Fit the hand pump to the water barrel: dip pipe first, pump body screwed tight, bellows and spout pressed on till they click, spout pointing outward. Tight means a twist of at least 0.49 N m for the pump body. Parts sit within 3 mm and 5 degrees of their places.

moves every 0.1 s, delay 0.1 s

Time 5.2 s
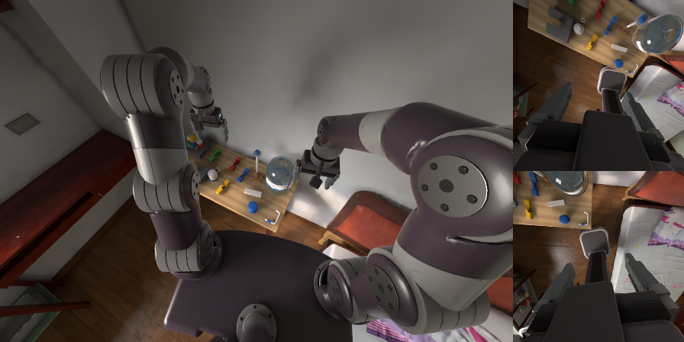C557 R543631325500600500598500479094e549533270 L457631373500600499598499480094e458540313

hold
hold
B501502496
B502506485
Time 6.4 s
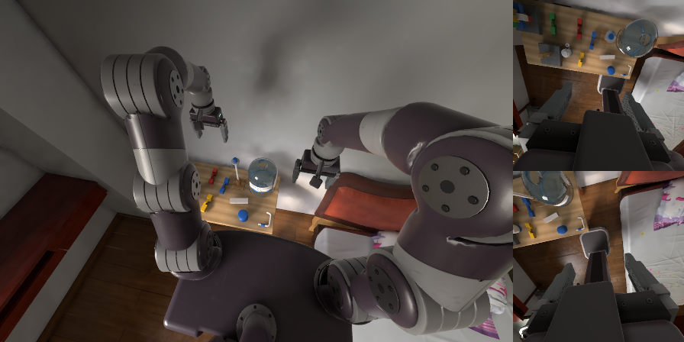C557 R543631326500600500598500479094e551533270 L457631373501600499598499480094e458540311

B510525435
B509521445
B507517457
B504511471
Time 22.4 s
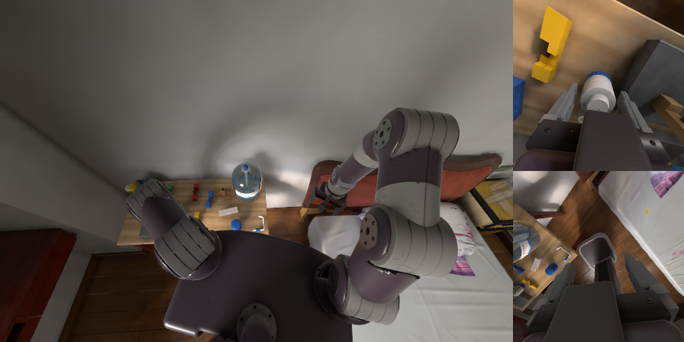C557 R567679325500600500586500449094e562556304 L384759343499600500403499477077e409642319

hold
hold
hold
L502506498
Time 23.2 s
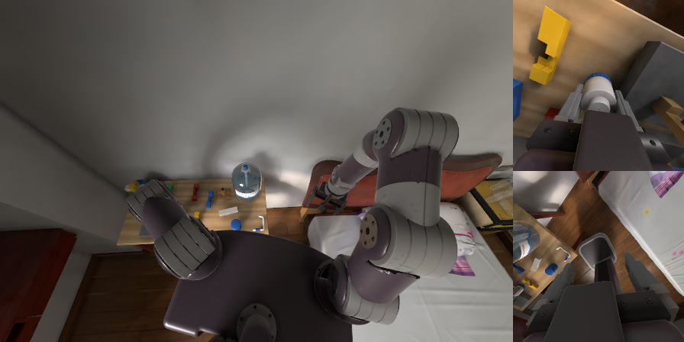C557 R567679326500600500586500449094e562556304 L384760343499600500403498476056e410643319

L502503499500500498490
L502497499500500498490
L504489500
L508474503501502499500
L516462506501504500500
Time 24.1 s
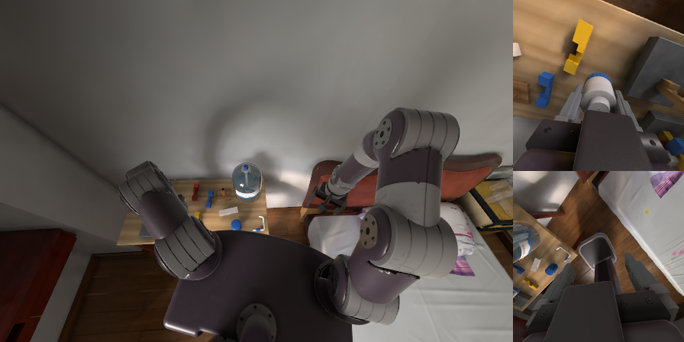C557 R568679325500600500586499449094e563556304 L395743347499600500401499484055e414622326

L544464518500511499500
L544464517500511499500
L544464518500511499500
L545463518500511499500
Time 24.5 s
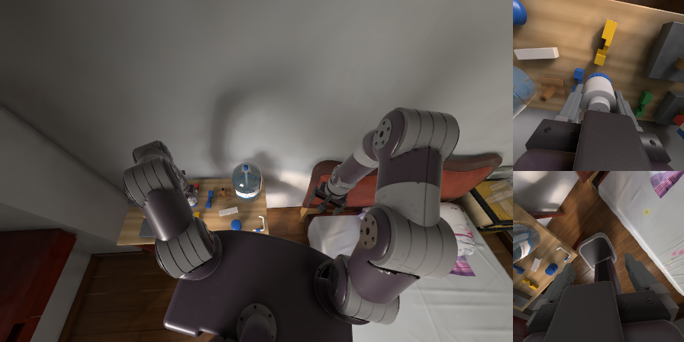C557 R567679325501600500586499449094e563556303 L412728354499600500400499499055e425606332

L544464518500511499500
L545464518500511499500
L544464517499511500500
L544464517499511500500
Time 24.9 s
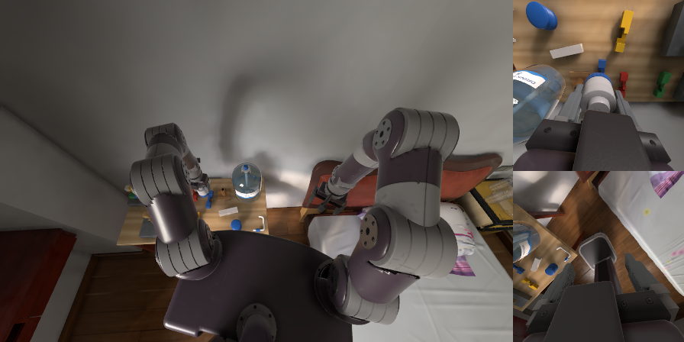C557 R567679325500600500586499449094e563556303 L431714363500600500401500515055e439592336

L545463518500511499500
L545463518500511499500
L544464518500510499500
L543465518500509499500
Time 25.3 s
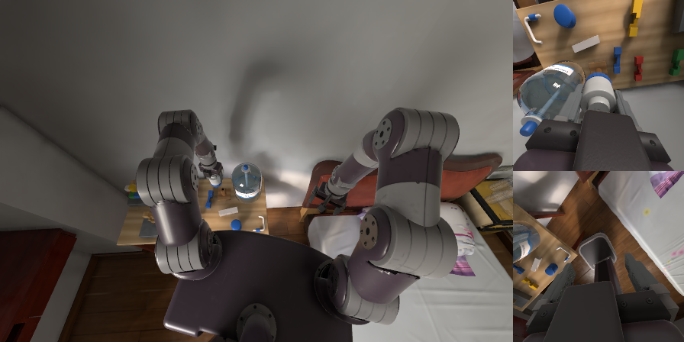C557 R567679325500600500586499449094e562556303 L449699370499600500405499530055e452581336

L541466517500509499500
L537468515500508500500
L528476511500506500500
L519484507
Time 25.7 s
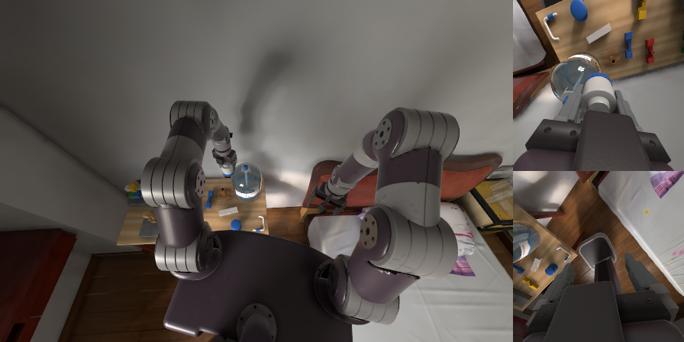C557 R567679325500600500586499449094e562556303 L465686377500600500409500542055e463574334

L509492503500501499500
hold
hold
hold
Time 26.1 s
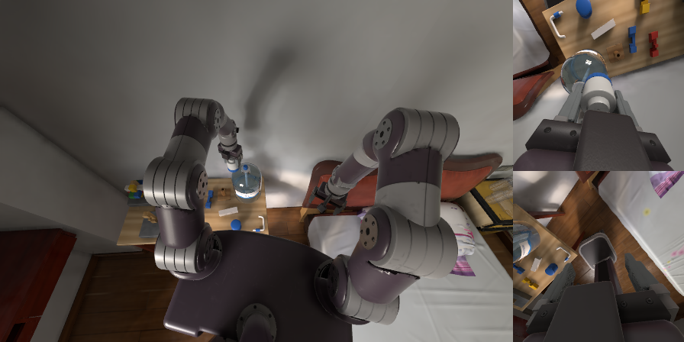C557 R567679325500600500586500449094e562556303 L470682379500600500410500544055e465572334

hold
L505499501
L511499503
L520500506
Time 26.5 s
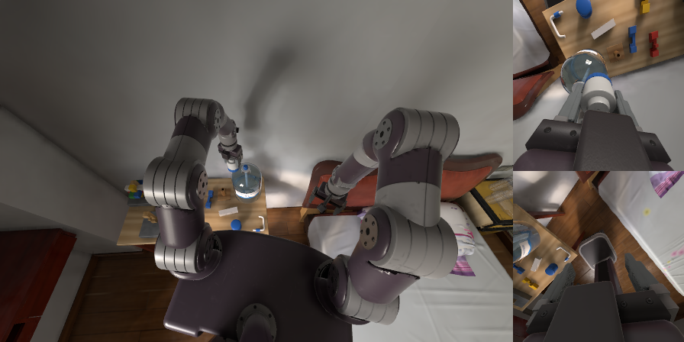C557 R567679325500600500586500449094e562556303 L471682380500600500410500544055e466573334

L526502509
L527507509
L523512507
L514517504
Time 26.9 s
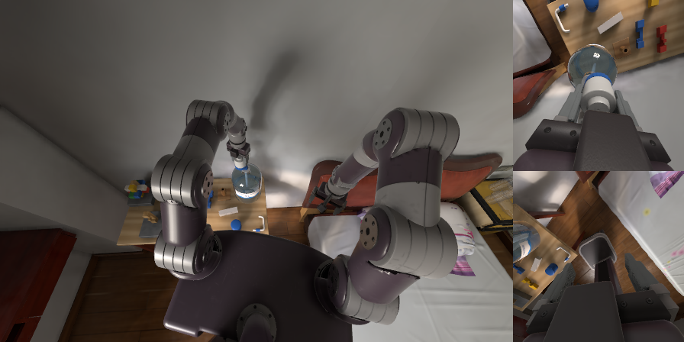C557 R567679325500600500586500449094e562556303 L480683384500600499410500544055e471576336

L506519501
L501518499
L500514499
L500509499
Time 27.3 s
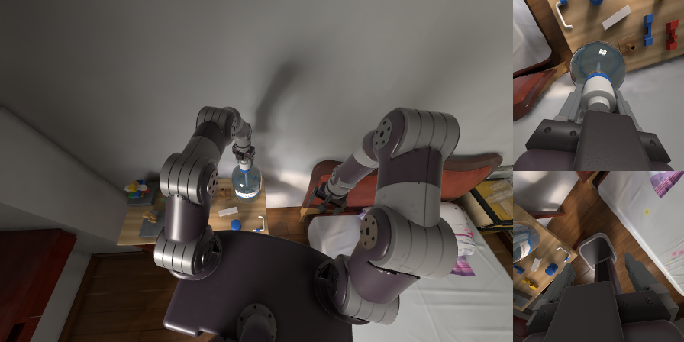C557 R567679325500600500586500449094e562556303 L484691385500600499410500544055e474583338

L500504499
L499502499
hold
hold
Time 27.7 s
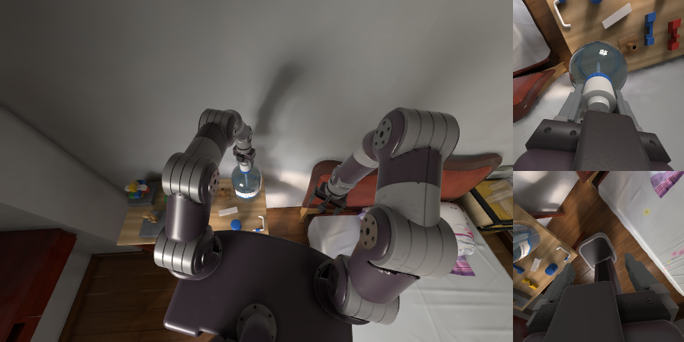C557 R567679325500600500586500449094e562556304 L484693385499600500410499544055e474585340

L499502500500508499500
L499502500500517499500
L499502499500531499500
L500502499500545499500
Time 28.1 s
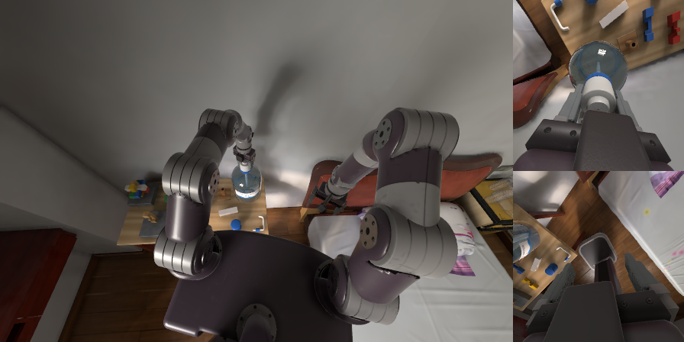C557 R567679325500600500586500449094e562556304 L484693385499600500416499554055e474585340

L500503499499554500500
L500503499499558500500
L500503499499561500500
L500503499499561500500
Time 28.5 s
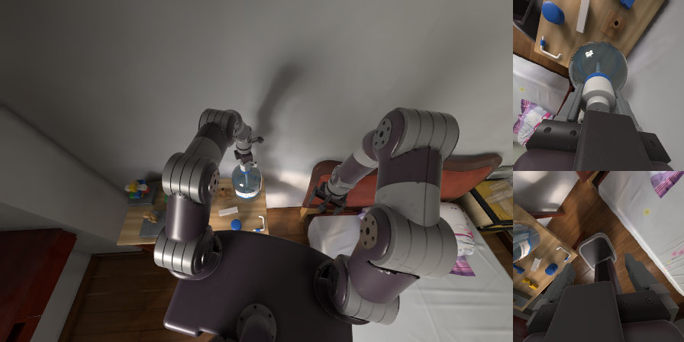C557 R567679325500600500586500449094e563556304 L485693385500600501473499596055e474585340

L501503499499561500500
L501503499499562501500
L501503499499561501500
L501503499500561501500
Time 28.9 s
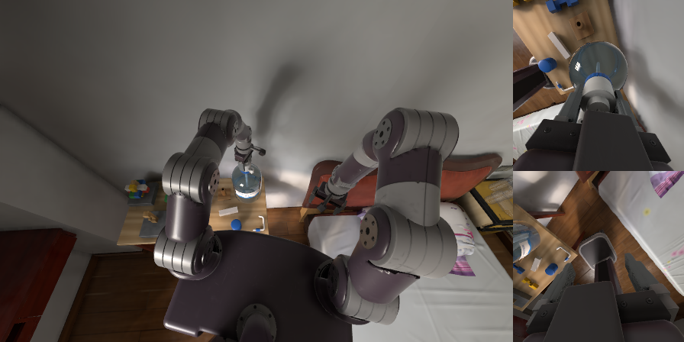C557 R567679325500600500586500449094e563556304 L485694385501600500557499582055e474585340

L501503499500560501500
L501503499500561501500
L501503499500561501500
L501503498500562501500
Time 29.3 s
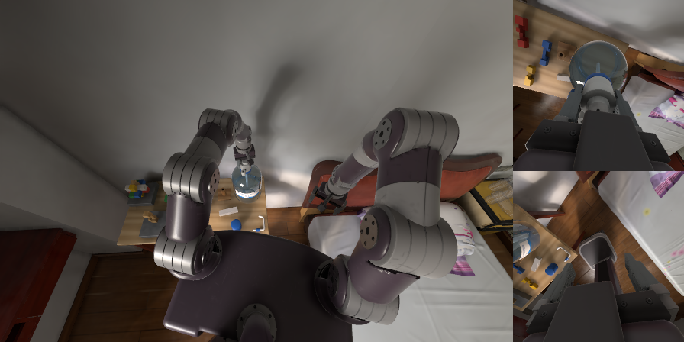C557 R567679325500600500586500449094e563556304 L485694385501600500600499510055e474585340

L501503498501561501500
L501503498501560501500
L501503498501561501500
L501503498501561501500
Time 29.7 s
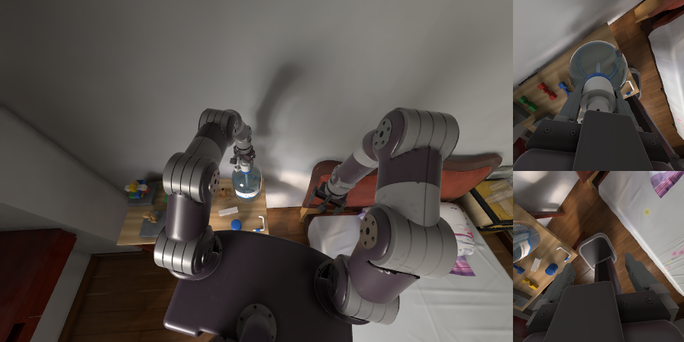C557 R567679325500600500586500449094e563556303 L485694385501600499570499429055e474585340

L501503498501562501500
L501503498502561501500
Re500500501 L501503498502561500500e501504497
L500503498502561500500
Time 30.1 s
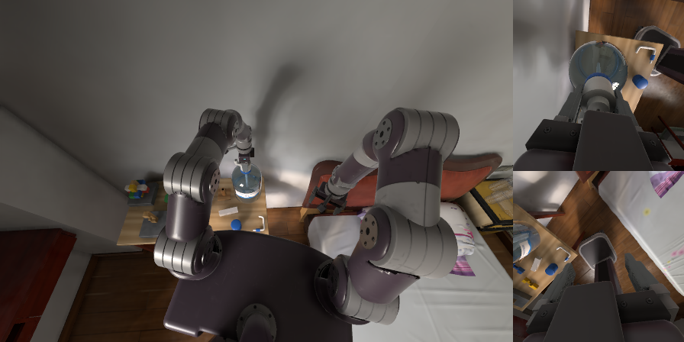C557 R567679325500600500586500449094e563556303 L485694385500600499491499400055e475585340

L500503498502561500500
L500503498501560500500
L500503498501557499500
L500503498501551499500
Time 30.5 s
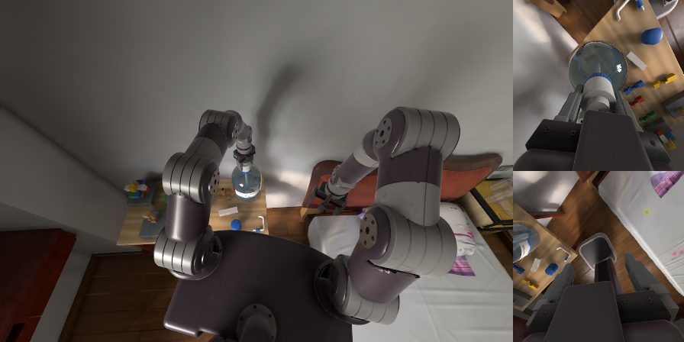C557 R567679325500600500586500449094e562556303 L485694385499600499418499443055e474586339

L500503498501539499500
L500503498501525499500
L500503498501513499500
hold
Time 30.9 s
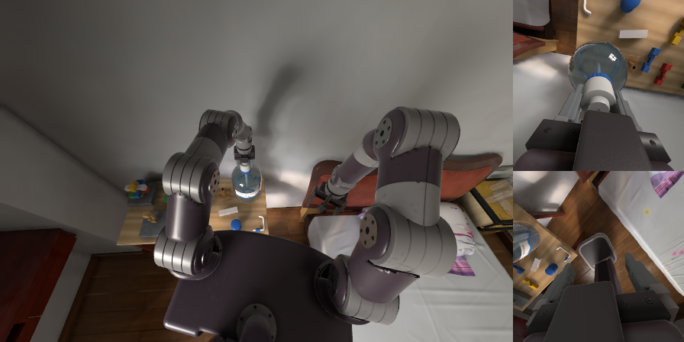C557 R567679325500600500586500449094e562556304 L485694385499600499400499497055e474586339

hold
L500503498500500499515
hold
hold
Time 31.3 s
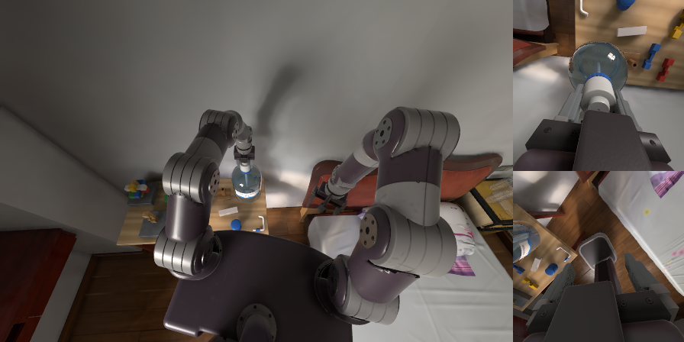C557 R567679325500600500586500449094e562556304 L485694385499600499400499501064e474586340

hold
L500497499
L500493499
L500488499501499500500
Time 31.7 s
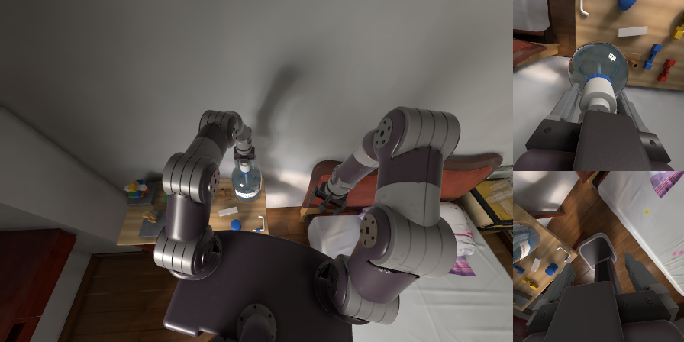C557 R567679325500600500586500449094e562555303 L485695384500600499400500501070e474586339

L500483499501494500500
L500479499500486500500
L500483499500472500500
L500489499500460500500
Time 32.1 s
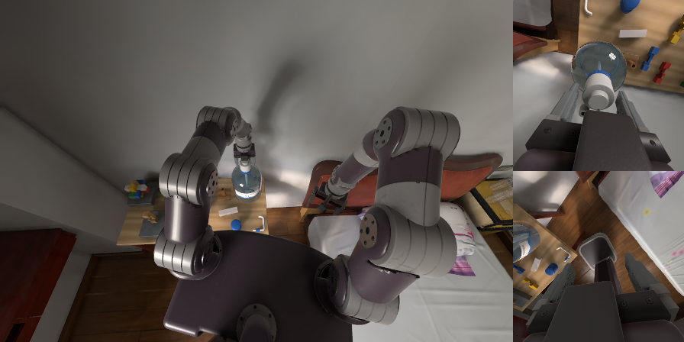C557 R567679325500600500586500449094e562555303 L485688384500600500400500491070e474581337

L500495500500451500500
L500498499500445500500
L499500499500444499500
L500499499500443499500
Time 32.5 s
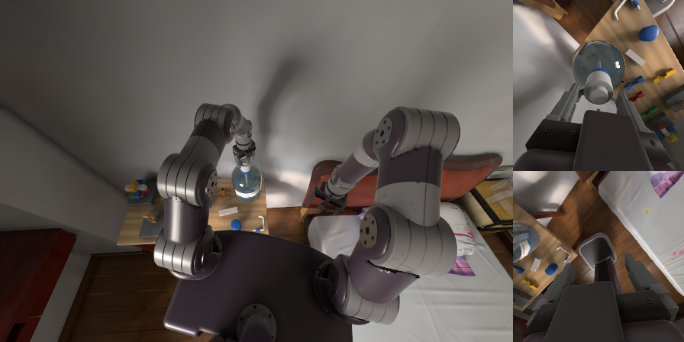C557 R567679325500600500586500449094e562555303 L485686385500600500428500431070e474579337

L500499499500443500500
L500499498500442500500
L500499499500443500500
L499499499500444500500
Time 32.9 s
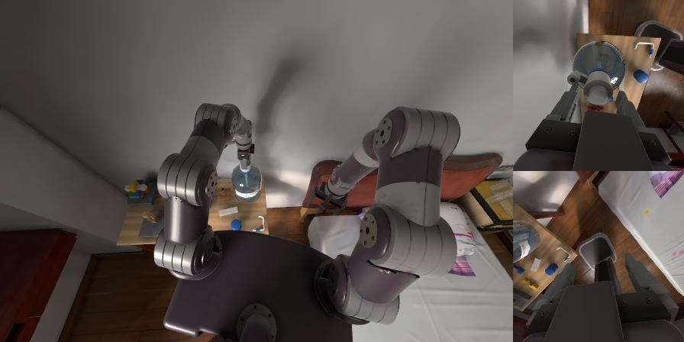C557 R567679325500600500586500449094e562555303 L485686385500600500504500400070e474579337

L499499499500443500500
L500499499500443499500
L500499499500443499500
L500499499500443500500
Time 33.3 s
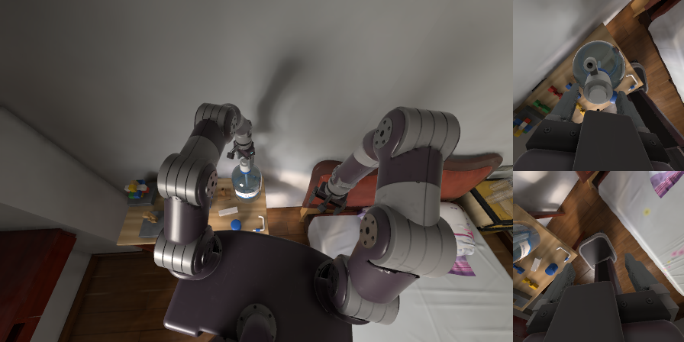C557 R567679325500600500586500449094e562555303 L485686385500600500576500435070e474579337

L500499499500443500500
L500499499500442500500
L499499499500443500500
L500499499500443500500
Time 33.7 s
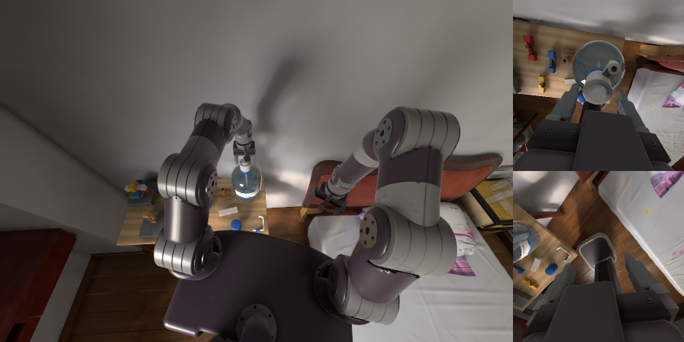C557 R567679325500600500586500449094e562555303 L485686385500600500599500512070e474579337

L500499499501443500500
L500499499501443500500
L500499498500444500500
L500499498500443499500
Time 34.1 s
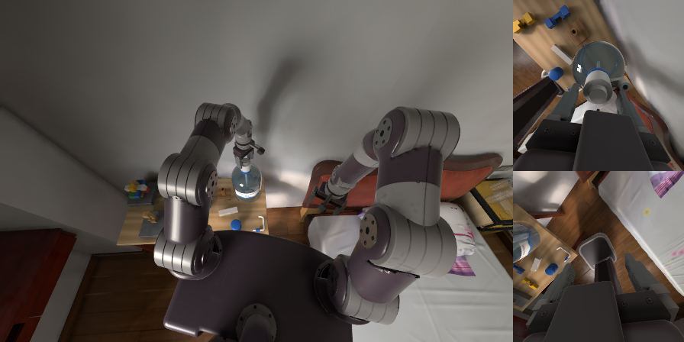C557 R567679325500600500586500449094e562555303 L485686385500600500558500581070e474579337

L499500499501443499500
L499500499501443500500
L500499499500443500500
L500499499500444500500
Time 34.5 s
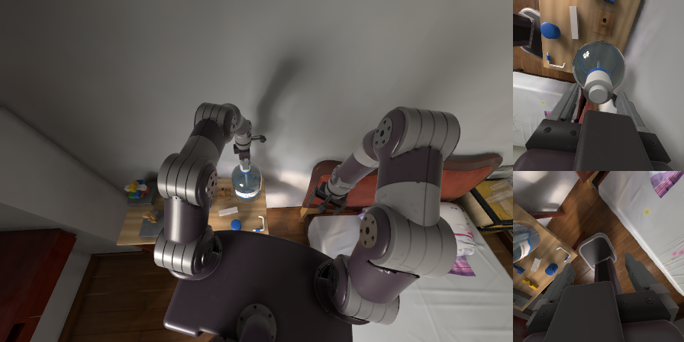C557 R567679325500600500586500449094e562555303 L485686385500600500479500598070e474579337

L500502499500449500500
L500506498500456500500
L500512498500467500500
L499517499500480500500
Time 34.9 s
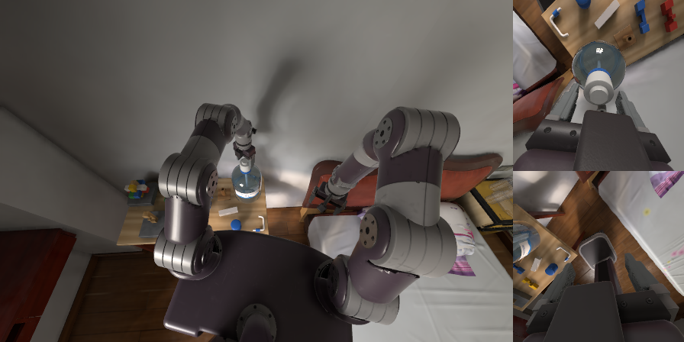C557 R567679325500600500586500449094e562555303 L485687385500600500418500558070e474580338

L500516500501491500500
L500511499501498500460
L500505498500501500460
L500501498500501500460
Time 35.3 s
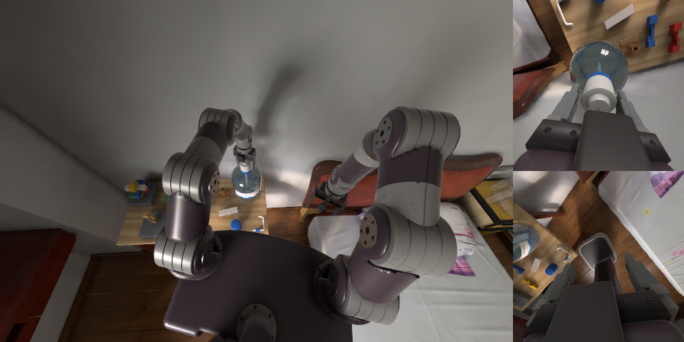C557 R567679325500600500586500449094e562555303 L485693385500600500409500541055e474584339

L500501498500500500490
L500501498500500500490
L500501498500500500490
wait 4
L500501498500508500500
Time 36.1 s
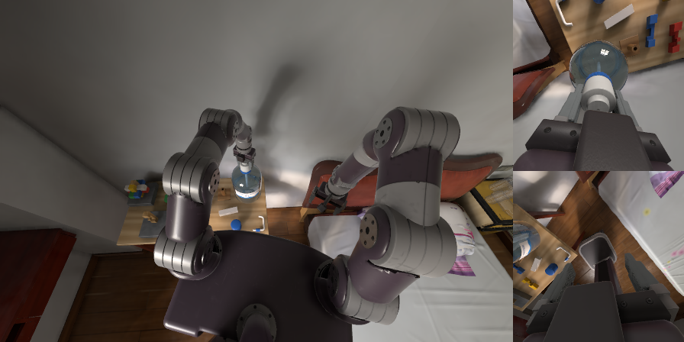C557 R567679325500600500586500449094e562556303 L485693385500600500409500541055e474585339

L500501498500518500500
L500501498500532500500
L500500498500545500500
L500500498500555500500
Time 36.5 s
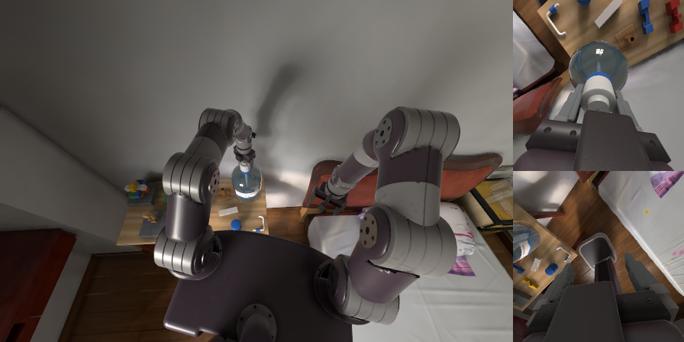C557 R567679325500600500586500449094e562556303 L485694385500600500427500568055e474585339

L500500498500559500500
L500500498500560500500
L500500498500561500500
L500500499500561500500
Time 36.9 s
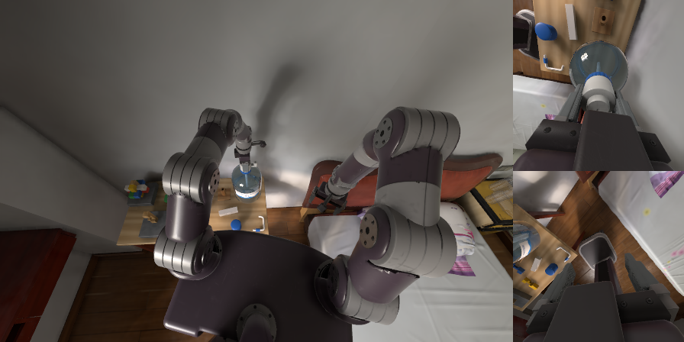C557 R567679325500600500586500449094e562555303 L485694385500600500504500600055e474584339

L500500499500560501500
L500500499500560501500
Re500501502 L500500499500560501500e500504498
L500500499500560501500
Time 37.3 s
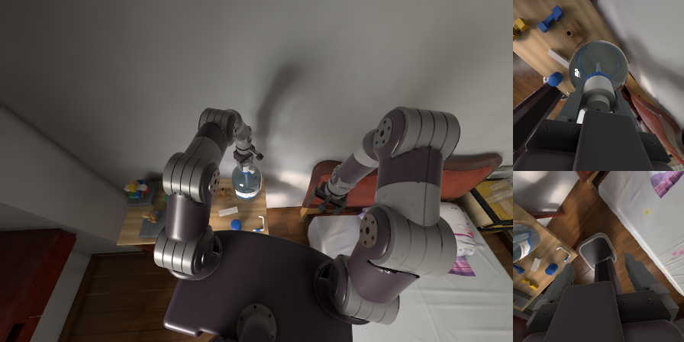C557 R567679325500600500586500449094e563555303 L485694385500600500580500561055e474585340

L500500499500560501500
L500500499500561501500
L500500499500561501500
L500500499501560501500
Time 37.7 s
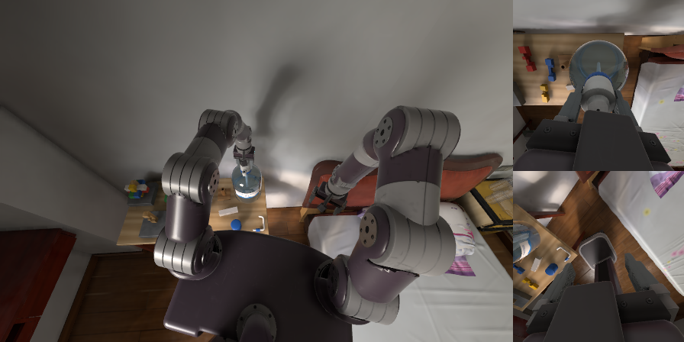C557 R567679325500600500586500449094e563555304 L485694385500600499597499477055e474585339

L501500499501561501500
L501500499501561500500
L501500499501560500500
L501500499501560500500
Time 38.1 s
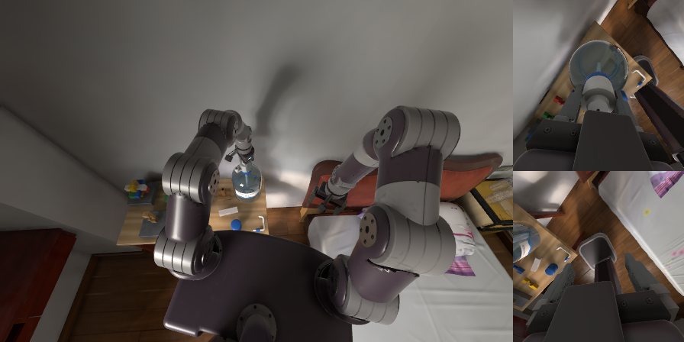C557 R567679325500600500586500449094e563555303 L485694385500600499544499410055e474585339

L501500499501561500500
L501500499501561500500
L501500499501560500500
L501500498501561500500
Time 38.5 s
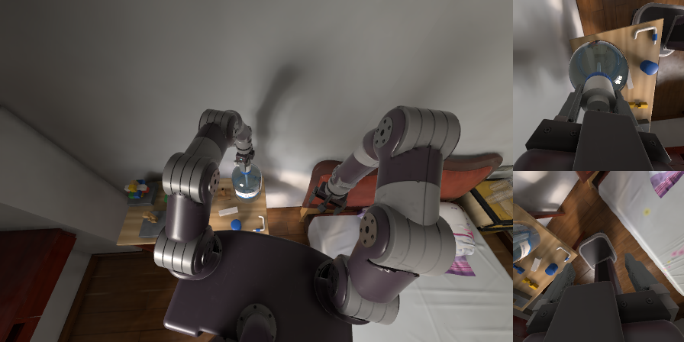C557 R567679325500600500586500449094e563555303 L485694385500600499459499409055e474585339

L501500498501560500500
L501500498500556500500
L501500498500551500500
L501500498500538500500
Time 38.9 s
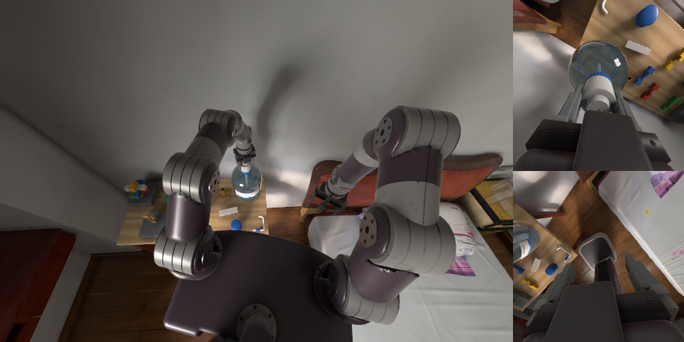C557 R567679325500600500586500449094e563555303 L485694385500600500405500470055e474585339

L501500498500524500500
L501500498500512500500
hold
L501500498500501500500
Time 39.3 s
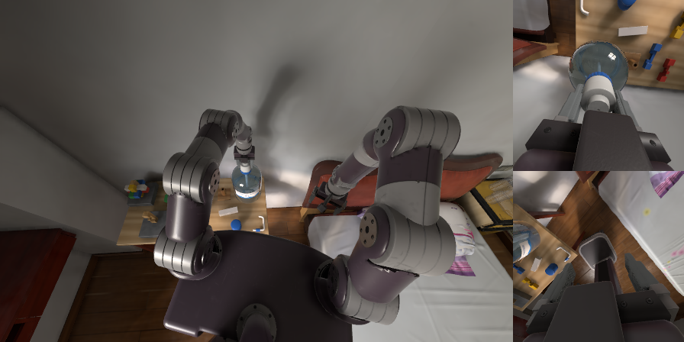C557 R567679325500600500586500449094e563555303 L485694385500600500400500501055e475585339

hold
hold
L501500498500500500515
hold
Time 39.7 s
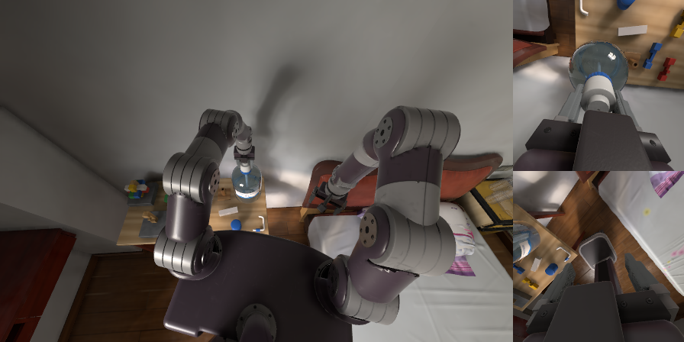C557 R567679325500600500586500449094e563555303 L485694385500600500400500502056e475585339

L500499499
hold
hold
L500494499
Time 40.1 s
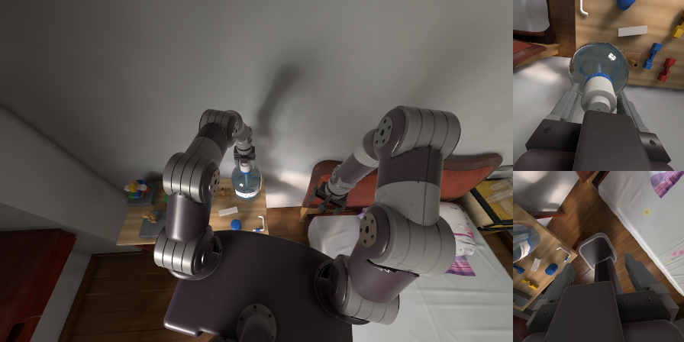C557 R567679325500600500586500449094e562555303 L485694384500600500400500502070e474585339

L500488499500498500500
L500483499500491500500
L500482499500481500500
L499486499500467500500
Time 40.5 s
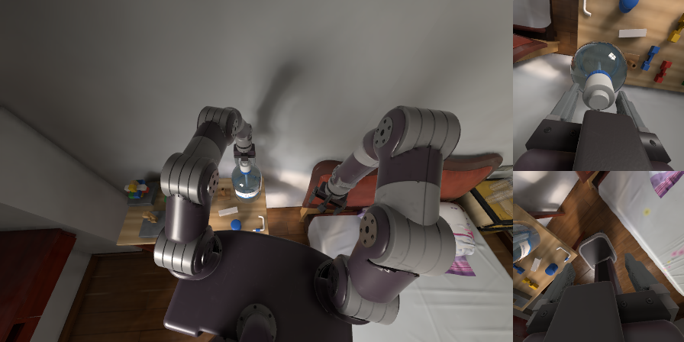C557 R567679325500600500586500449094e562555303 L485690384500600500400500493070e474582338

L499491500501455500500
L500496499500448500500
L500498499500444500500
L500499499500442500500
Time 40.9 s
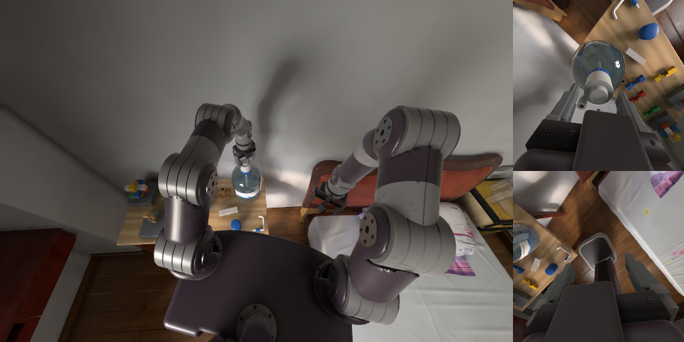C557 R567679325500600500586500449094e562555304 L485686385500600500426500433070e474579337

L500500498500442500500
L500500498500442500500
L499499499500442500500
L499499499500441500500
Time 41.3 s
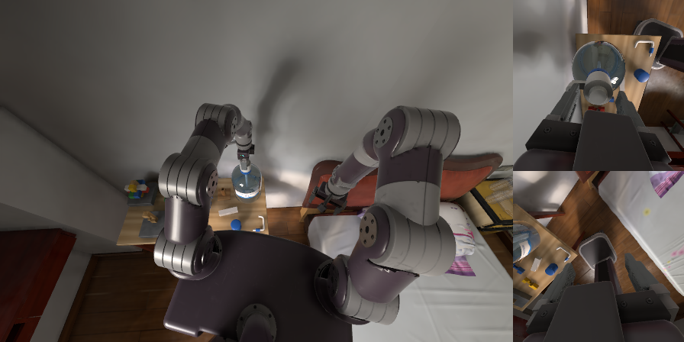C557 R567679325500600500586500449094e562555303 L485687385500600500502500400070e474580337

L500499499501442500500
L500499499501442500500
L500499499500442499500
L500499498500441499500
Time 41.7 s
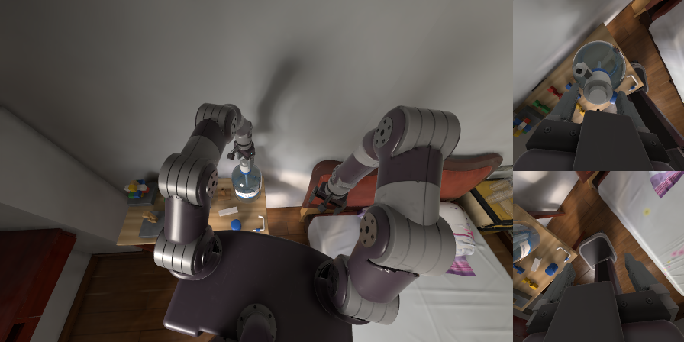C557 R567679325500600500586500449094e562555303 L485687385500600500576500435070e474579337

L500499499500441500500
L500499499500441500500
L499499499500442500500
L499499499500442500500
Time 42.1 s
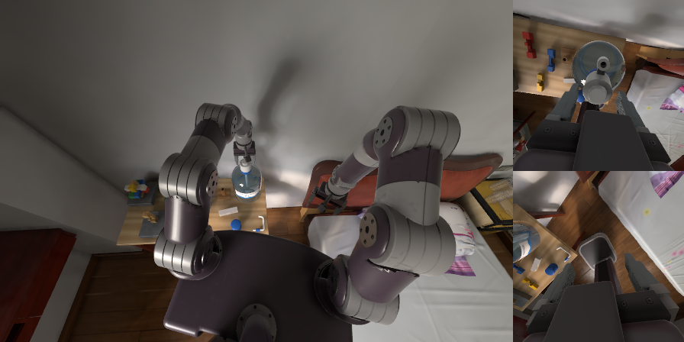C557 R567679325500600500586500449094e562555303 L485687385500600500599500515070e474579337

L500499499501441500500
L500499499501442500500
L500499498500442499500
L500499499500441499500
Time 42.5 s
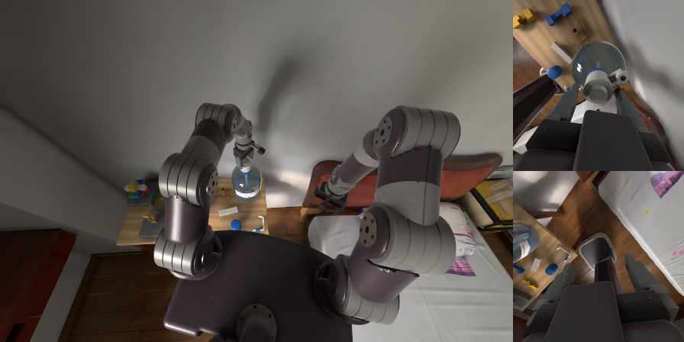C557 R567679325500600500586500449094e562555303 L485686385500600500554500584070e474579337

L500499499501442500500
L500499499501442500500
L500500499500443500500
L499502499500446500500
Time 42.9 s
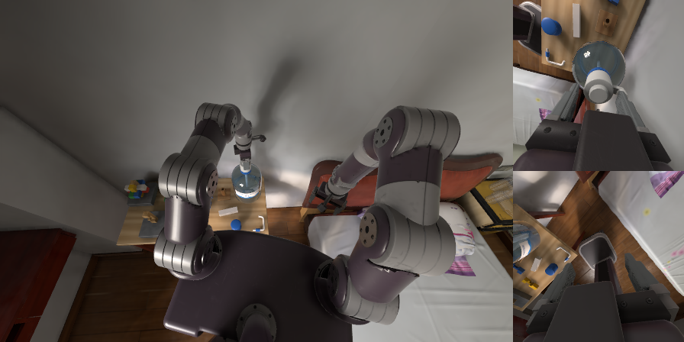C557 R567679325500600500586500449094e562555303 L485687385500600500472500596070e474579337

L499506499500453500500
L500512499501466500500
L500516499501480500500
L500515498500491500500
